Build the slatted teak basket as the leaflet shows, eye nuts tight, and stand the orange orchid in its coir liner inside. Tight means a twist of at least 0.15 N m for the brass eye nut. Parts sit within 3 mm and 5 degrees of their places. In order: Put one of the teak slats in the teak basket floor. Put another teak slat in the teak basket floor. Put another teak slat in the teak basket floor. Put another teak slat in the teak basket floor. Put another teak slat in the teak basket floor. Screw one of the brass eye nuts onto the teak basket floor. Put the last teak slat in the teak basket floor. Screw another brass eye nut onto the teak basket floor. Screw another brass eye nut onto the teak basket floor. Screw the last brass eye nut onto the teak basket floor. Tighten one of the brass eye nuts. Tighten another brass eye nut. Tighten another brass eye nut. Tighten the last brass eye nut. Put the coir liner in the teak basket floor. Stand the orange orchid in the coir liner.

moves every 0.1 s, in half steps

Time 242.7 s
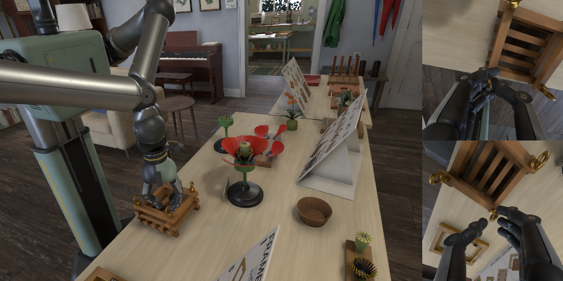C528 R457620381501600499595500532017t500482645i523516647m500516646r477516647e395518352 L445624423500600500459500409000t500503643i523503642m500491647r477506642e455501477

R501494502500388500500 L497500505500616500500t500487493e500500500
R501496502500384500500 L497500505500620500500e502502500
R500498502498386500500 L499500506500620500500
R500498502498386500500 L499500506498616501500
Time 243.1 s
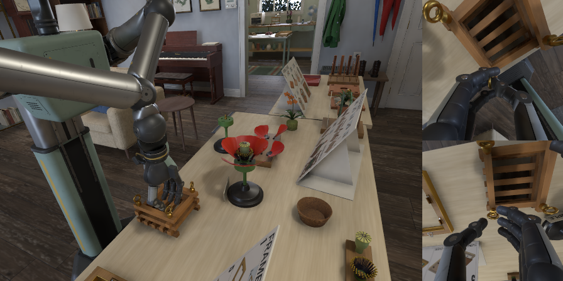C528 R458619381501600499539501592017t500482645i523516647m500516646r477516647e396513354 L444624423500600501404501473000t500503643i523503642m500491647r477506642e454500477

R500498502500384500500 L499500504498598501500e498496500
R500500502500384500500e506488510 L499500504500574502500t500490495m500510496
R501498502498386500500e502506500 L501500502500526502500t500497499i500498501m500504499r500498501
R500498502498386500500 L500500500500482500500t500501500m500501500r500497501
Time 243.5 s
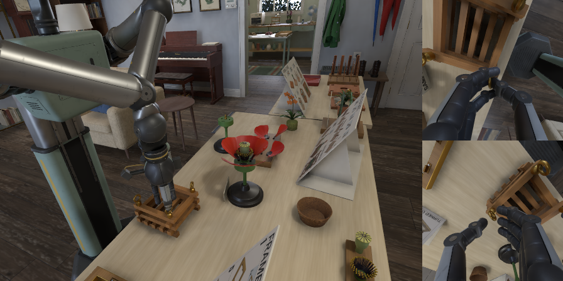C528 R458619381501600499456501590017t500482645i523516647m500516646r477516647e397510355 L444624424500600500403500523000t500503643i523503643m500490647r477506642e453498477

R500498502500386500500e502504500 L500500498500460500500t500504500i500493502m500498499r500491502
R499498504500384500500 L500500500500456500500t500508501i500489503m500496500r500486503
R499500504500386500500e504504501 L500500502500456500500t500511501i500485503m500493499r500484503
R499498504500388498500 L498496501500458500500t500511501i500486502m500492499r500485502
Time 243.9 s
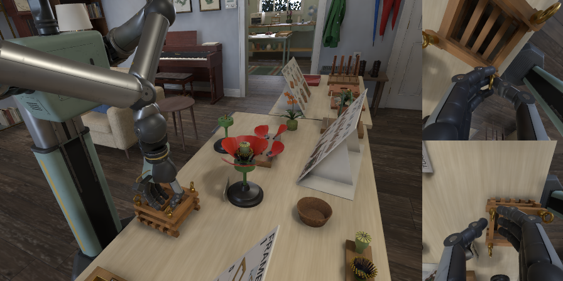C528 R458619381501600499403501526017t500482645i523516647m500516646r477516647e397510355 L445624423500600500400500493005t500509644i523494645m500487647r477494645e455501478

R497498503498388500500e502504500 L498486501500454500500m500495499
R499496504498386500500 L500478500500448500500m500498500r500494501
R499498504500386500500e504506501 L500472500500432500500t500503500m500501500
R499498504500386498500 L500472500500416500500
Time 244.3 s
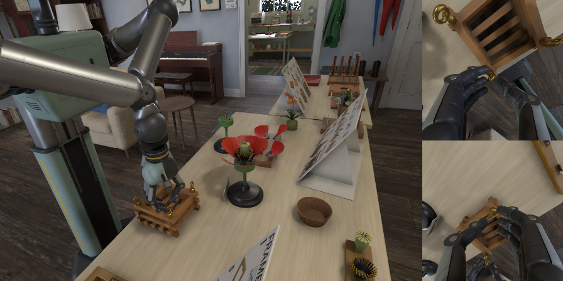C528 R458619381500600500417500444017t500482645i523516647m500516646r477516647e397510356 L445620423500600500411500453017t500517645i523484646m500483646r477485646e458502481

R498500501500388500500e502504500 L501480502500406500500m500501500r500499500
R498498501498386500500e503504503 L501490504500398500500
R497502503498386500500e504508501 L503494505500396498500
R499504504500386500500 L501498502500396498500
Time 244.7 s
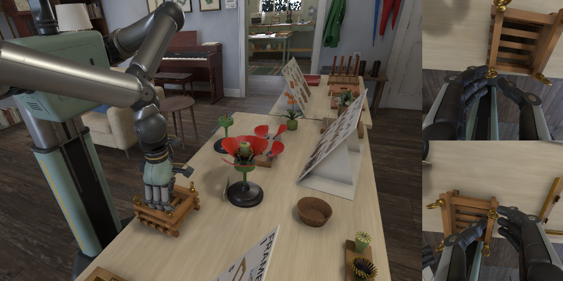C528 R458620381500600499476499403017t500482645i523516647m500516646r477516647e397510356 L445618423499600500457500410017t500518645i523484646m500483646r477484647e462506484

R498514501500390500500 L500498502500394500500
R498522501500398498500t500502500i500498500m500499500r500498500 L500500502500396500500
R497526503500418500500t500505500i500495500m500496500r500495500e516492518 L499502504500400500500
R497524505500442500500e528464546 L499506504500404500500
